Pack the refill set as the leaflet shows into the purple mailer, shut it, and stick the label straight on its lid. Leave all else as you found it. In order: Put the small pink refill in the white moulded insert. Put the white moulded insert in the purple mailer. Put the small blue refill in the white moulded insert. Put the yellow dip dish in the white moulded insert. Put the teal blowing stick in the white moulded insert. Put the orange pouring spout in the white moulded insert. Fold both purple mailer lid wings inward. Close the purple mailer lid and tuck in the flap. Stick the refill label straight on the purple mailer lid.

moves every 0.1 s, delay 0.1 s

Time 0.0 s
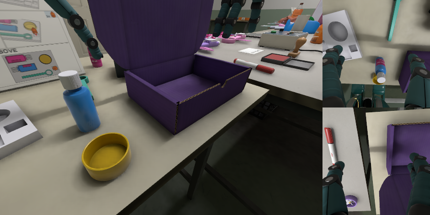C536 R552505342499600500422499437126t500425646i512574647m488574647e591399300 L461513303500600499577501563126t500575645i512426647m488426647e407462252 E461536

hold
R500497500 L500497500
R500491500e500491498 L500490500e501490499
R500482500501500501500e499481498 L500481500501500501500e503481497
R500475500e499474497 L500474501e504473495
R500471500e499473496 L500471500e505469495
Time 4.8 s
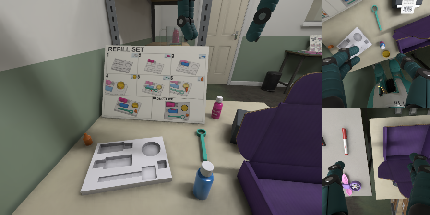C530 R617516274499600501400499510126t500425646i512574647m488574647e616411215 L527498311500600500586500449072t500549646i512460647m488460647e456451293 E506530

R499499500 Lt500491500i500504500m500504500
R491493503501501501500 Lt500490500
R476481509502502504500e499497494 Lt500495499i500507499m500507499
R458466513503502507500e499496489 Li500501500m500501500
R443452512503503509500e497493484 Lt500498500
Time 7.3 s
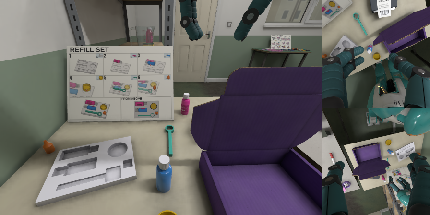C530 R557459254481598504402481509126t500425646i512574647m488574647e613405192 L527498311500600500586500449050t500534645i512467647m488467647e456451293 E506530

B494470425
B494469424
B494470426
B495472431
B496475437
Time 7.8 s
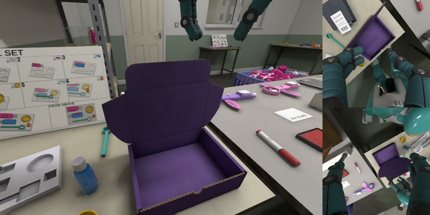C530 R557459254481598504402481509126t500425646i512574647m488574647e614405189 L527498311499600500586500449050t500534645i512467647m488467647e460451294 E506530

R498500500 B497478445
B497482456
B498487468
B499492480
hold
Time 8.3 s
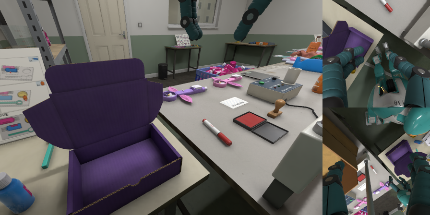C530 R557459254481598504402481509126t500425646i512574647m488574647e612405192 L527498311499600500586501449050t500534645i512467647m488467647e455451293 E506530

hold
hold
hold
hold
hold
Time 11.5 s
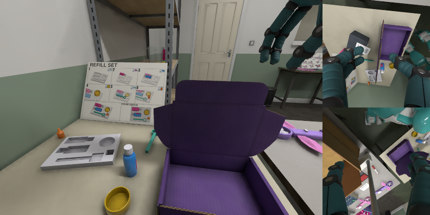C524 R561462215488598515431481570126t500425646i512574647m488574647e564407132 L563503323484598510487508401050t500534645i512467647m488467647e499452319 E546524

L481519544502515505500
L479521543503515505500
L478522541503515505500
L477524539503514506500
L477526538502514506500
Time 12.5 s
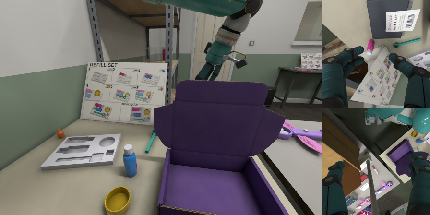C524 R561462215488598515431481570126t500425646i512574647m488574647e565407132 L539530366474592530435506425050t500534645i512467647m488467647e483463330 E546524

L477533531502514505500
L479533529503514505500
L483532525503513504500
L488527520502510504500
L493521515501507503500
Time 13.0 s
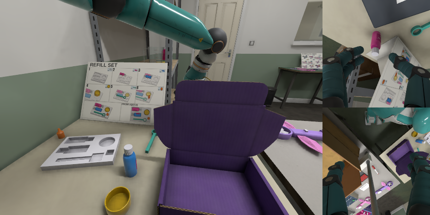C524 R561462215488598515431481570126t500425646i512574647m488574647e565407132 L528546381474589539419502442050t500534645i512467647m488467647e477471332 E546524

L498512507501504501500
hold
L500500500
hold
L499502500
L497509503
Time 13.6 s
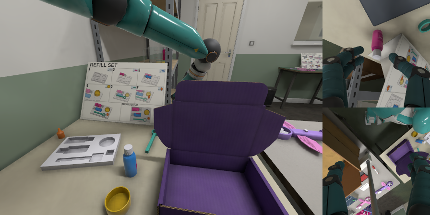C524 R561462215488598515431481570126t500425646i512574647m488574647e564407132 L526551385475587542415500448050t500534645i512467647m488467647e477475332 E546524

L494516506499500500500
L493520507
L493519507
L494518506
L496516506
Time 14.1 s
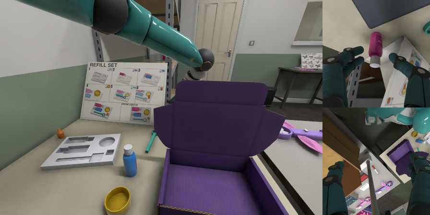C524 R561462215488598515431481570126t500425646i512574647m488574647e564407132 L523559388475588541415500447050t500534645i512467647m488467647e477479332 E546524

L496516505
L497514505
L498509503
hold
hold
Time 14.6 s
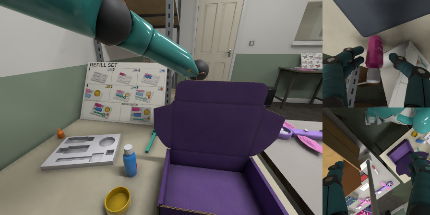C524 R561462215488598515431481570126t500425646i512574647m488574647e564407132 L521567390475588541415500448050t500534645i512467647m488467647e479485330 E546524

hold
Lt500496500i500505500m500505500
Lt500495500
Lt500495500i500506500m500506500
Lt500495500i500506500m500506500
Lt500495500i500506500m500506500
Lt500495500i500506500m500506500
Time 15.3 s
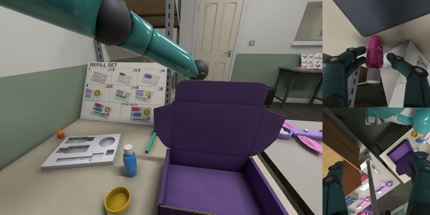C524 R561462215488598515431481570126t500425646i512574647m488574647e564407132 L521567390475588541415500448040t500530646i512472647m488472647e478484330 E546524

Lt500495500i500506500m500506500
Lt500495500i500506500m500506500
Lt500499500i500501500m500506500
Lt500496499i500504499m500503499
Lt500492497i500506497m500506497
Lt500487496i500509497m500508497
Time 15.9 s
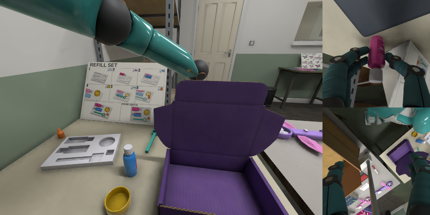C524 R561462215488598515431481570126t500425646i512574647m488574647e564407132 L521567390475588541415500448029t500525646i512479647m488480648e478484330 E546524

Lt500488496m500508497
Lt500488496
Lm500508497
hold
hold
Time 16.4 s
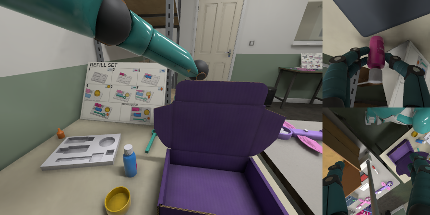C524 R561462215488598515431481570126t500425646i512574647m488574647e564407132 L521567390475588541415500448027t500523645i512480647m488480647e478484330 E546524

L500490500501499500500
L500480498503497499500
L499474496507492497500
L497475494510488496500
L498475493512487495500
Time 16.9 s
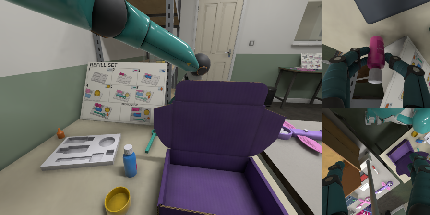C524 R561461215488598515431481570126t500425646i512574647m488574647e564407132 L521561390474587543417503445027t500523645i512480647m488480646e476479332 E546524

L497475492512486495500
L496475493512486495500
L494475493512486495500
L493475493512486495500
L492476493512486495500
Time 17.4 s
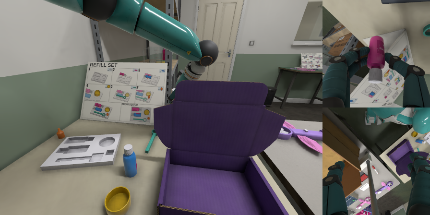C524 R561462215488598515431481570126t500425646i512574647m488574647e564407132 L519546386469577556436527428027t500523645i512480647m488480646e471471334 E546524

L492477493512486496500
L490477493512485496500
L489478493512486495500
L487478493512486495500
L485480493512486495500
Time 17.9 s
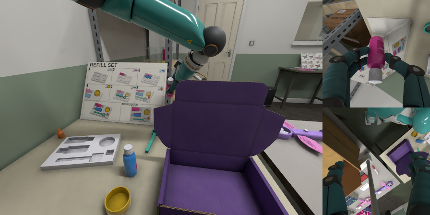C524 R561462215488598515431481570126t500425646i512574647m488574647e564407132 L514533382460566563460549423027t500523645i512480647m488480646e469466335 E546524

L484480493512486495500
L484481494512486496500
L483482494512486496500e499487499
L481484494513486495500e500480498
L479485494513486495500e500479498
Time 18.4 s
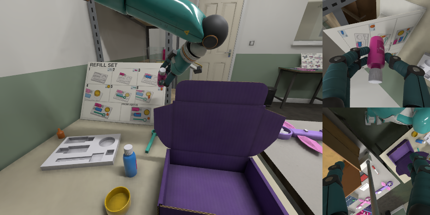C524 R561462215488598515431481570126t500425646i512574647m488574647e564407132 L505522379449556566484569429027t500523645i512480647m488480646e466462335 E546524

L478488494512485495500e500481498
L478488495512485495500e499482497
L477489495512486495500e499482497
L476491495512486495500e499483496
L476494494512486495500e500485496
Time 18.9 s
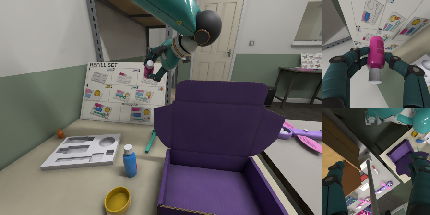C524 R561461215488598515431481570126t500425646i512574647m488574647e564407132 L493515375437546563508584447027t500523645i512480647m488480646e465451334 E546524

L476493494512486495500e499485496
L475498494511486496500e496493499
L475499494512486495500
L475500494512486495500
L475502494512486495500e494497500
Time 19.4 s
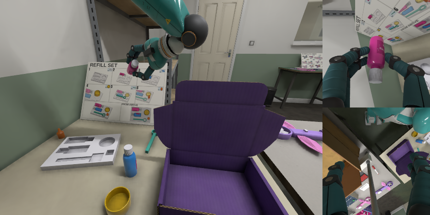C524 R561462215488598515431481570126t500425646i512574647m488574647e564407132 L479512372425538554527592472027t500523645i512480647m488480646e463446333 E546524

L475503493512486495500e495496500
L476504493512486495500e492501501
L476507493512486495500
L476508493513486495500
L476512492512486495500
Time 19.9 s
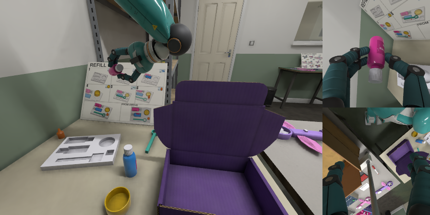C524 R561462215488598515431481570126t500425646i512574647m488574647e564407132 L465514368416535542539592503027t500523645i512480647m488480646e458446333 E546524

L478511492512486495500
L479512492512486495500
L480514492512486495500
L480515492512486495500
L481515492512486495500
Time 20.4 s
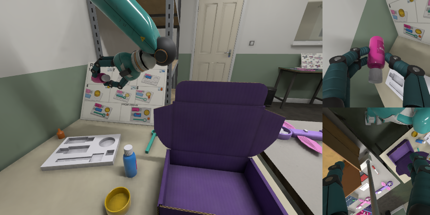C524 R561462215488598515431481570126t500425646i512574647m488574647e564407132 L453521363410535527543584534027t500523645i512480647m488480646e452451335 E546524

L482517492512486495500
L482518492512486495500
L483518492512486495500
L484519492512486495500
L485520493512486495500
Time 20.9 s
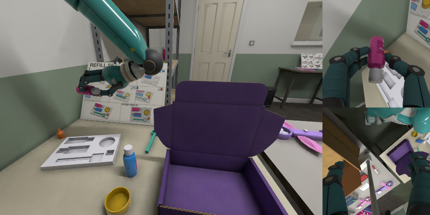C524 R561462215488598515431481570126t500425646i512574647m488574647e564407132 L443530358408538512537569563027t500523645i512480647m488480646e446455335 E546524

L486521493512486494500
L487522493512487494500
L488522493512487495500
L489522494512486495500
L490523495512486495500
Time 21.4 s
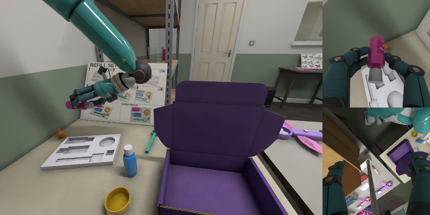C524 R561462215488598515431481570126t500425646i512574647m488574647e564407132 L436542354411546498523549584027t500523645i512480647m488480646e441460336 E546524

L491524495512486495500
L491525495512486494500
L493525496512487494500
L495525497512487495500
L496525498511488496500
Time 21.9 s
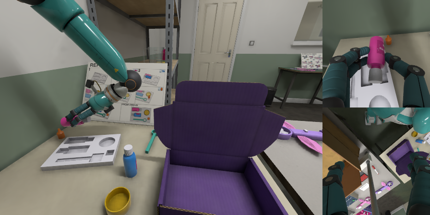C524 R561462215488598515431481570126t500425646i512574647m488574647e564407132 L431556351418555487503526596027t500523645i512480647m488480646e437465336 E546524

L497523499508491496500
L499514499505495497500
L500505500
hold
hold
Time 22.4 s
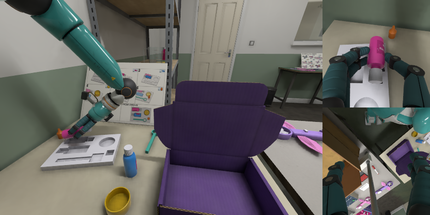C524 R561462215488598515431481570126t500425646i512574647m488574647e564407132 L430565350423562484490513599027t500523645i512480647m488480646e437469336 E546524

L500505499499501505500
L500510498498501508500
L500512498499501506500
L499510500
L499506500
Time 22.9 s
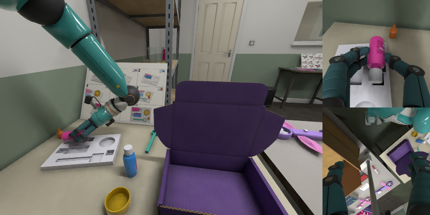C524 R561462215488598515431481570126t500425646i512574647m488574647e564407132 L429568349419556484490515598027t500523645i512480647m488480646e442475336 E546524

L500502500500500500500
hold
hold
Lt500491498i500507498m500506499
Lt500497499i500502499m500502499
Lt500501500i500499500m500499500
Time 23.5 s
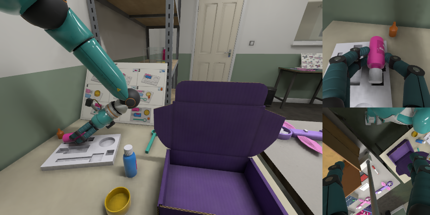C524 R561462215488598515431481570126t500425646i512574647m488574647e564407132 L429570350418555484490514599027t500523645i512480647m488480646e442476336 E546524

Lt500502500i500498500m500498500
Lt500503500i500497500m500497500
Lt500504500i500496500m500496500
Li500496500m500496500
Lt500501500i500496500m500496500
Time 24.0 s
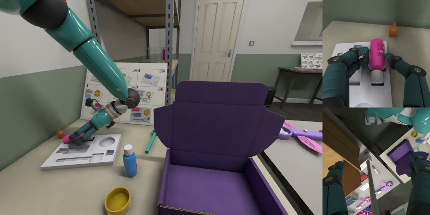C524 R561462215488598515431481570126t500425646i512574647m488574647e564407132 L429570350418555484490514599033t500527645i512476647m488476647e442476336 E546524

hold
hold
L500499500t500501500
L500490500t500501500
L500480500
L500477500
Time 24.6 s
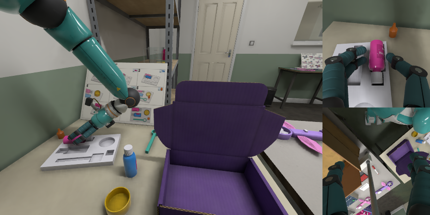C524 R561462215488598515431481570126t500425646i512574647m488574647e564407132 L429568350418555484490514599039t500529646i512473647m488473647e442475336 E546524

L499479500
L500488500
L500496500
hold
hold
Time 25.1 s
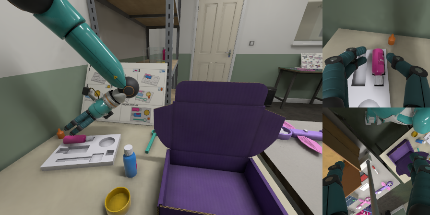C524 R561462215488598515431481570126t500425646i512574647m488574647e564407132 L429560350418555484490514599039t500529646i512473647m488473647e438469336 E546524

L502491498496509499500t500496500i500504500m500503500
L504482496492518497500t500497499i500503499
L507479497490521497500t500497500i500503500m500503500
L508481498490522497500t500497499i500503499m500503499e494481498
L511484500490522497500t500493499i500505499m500505499
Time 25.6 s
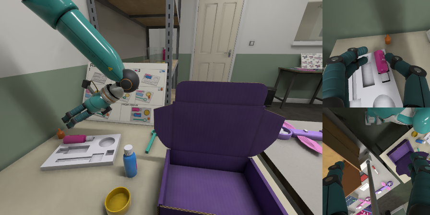C524 R561462215488598515431481570126t500425646i512574647m488574647e564407132 L432553349418557498516525595034t500526645i512475646m488475647e435463335 E546524

L513486502490521497500t500499500i500501500m500502500
L515487504490521497500t500501501i500499501m500499501
L515490503490522497500
L516492503490522497500
L517492504490522497500m500499500
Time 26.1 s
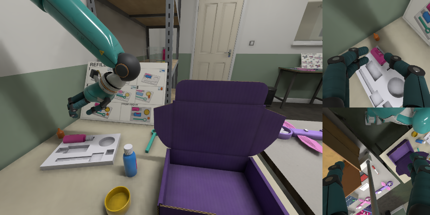C524 R561461215488598515431481570126t500425646i512574647m488574647e565407132 L438546350424563517550539578030t500524645i512477647m488477647e432455334 E546524

L517493504490521496500
L518494504490521496500
L518495505491522497500
L518496505491522497500
L518497504490521496500e494493496
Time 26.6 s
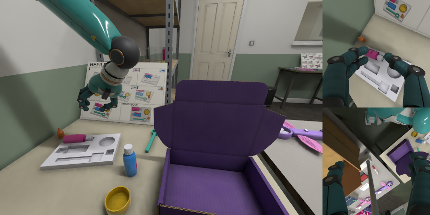C524 R561461215488598515431481570126t500425646i512574647m488574647e565407132 L449543353441573534580546539032t500525646i512476647m488476647e428451332 E546524

L517497504490521496500e492492495
L518498504490522496500
L518499504490522496500
L518500503490522497500
L518500504490521497500
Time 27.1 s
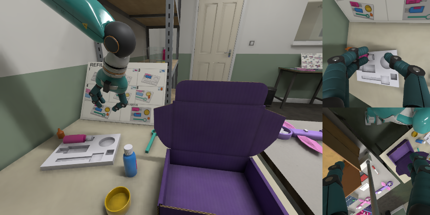C524 R561462215488598515431481570126t500425646i512574647m488574647e565407132 L459543356462584539590543495032t500525646i512476647m488476647e423448329 E546524

L518501504490521496500
L517502504490522496500
L517503504491522496500
L518505504491521496500
L518506503490522497500
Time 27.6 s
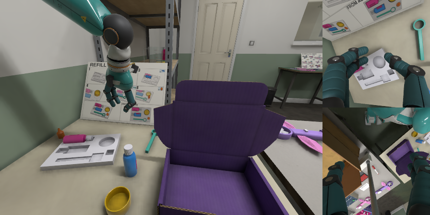C524 R561461215488598515431481570126t500425646i512574647m488574647e565407132 L470544358483593534582533452032t500525646i512476647m488476647e419447328 E546524

L517507503490522497500e503499501
L516508503490522496500e503499501
L516509503490522496500e507502503
L516510503490522496500
L515512503490522496500
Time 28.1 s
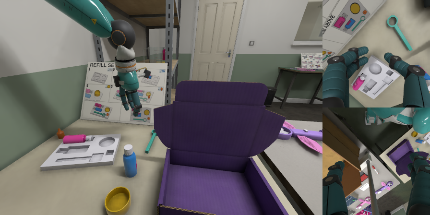C524 R561462215488598515431481570126t500425646i512574647m488574647e564407132 L479549359500598519557516419032t500525646i512476647m488476647e421448328 E546524

L515512502490522496500
L513512502491520497500
L508507501495513498500
hold
L500500500
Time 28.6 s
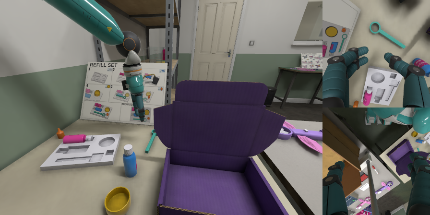C524 R561462215488598515431481570126t500425646i512574647m488574647e564407132 L486554360509600503529500404032t500525646i512476647m488476647e426452331 E546524

hold
B500500501
B498495510
B494487526
B490478543
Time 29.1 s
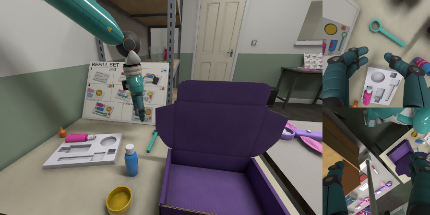C524 R561461215488598515431481570126t500425646i512574647m488574647e564407131 L486554360509600503529500404032t500525646i512476647m488476647e428452332 E546524

B488473553
B487472555
B489475549
B492482536
B496491519
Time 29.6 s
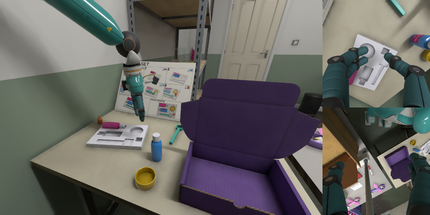C524 R561462215488598515431481570126t500425646i512574647m488574647e563407132 L485554360509600503529501404032t500525646i512476647m488476647e428452334 E546524

hold
hold
hold
hold
hold
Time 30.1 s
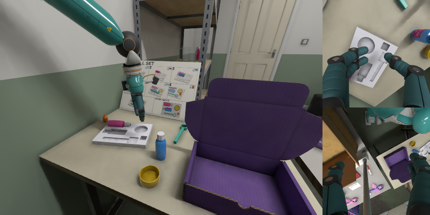C524 R561462215488598515431481570126t500425646i512574647m488574647e565407132 L485554360509600503529500404032t500525646i512476647m488476647e426452331 E546524

L500510499
L499521498
L499526498
L500524498500499500500
L500523498
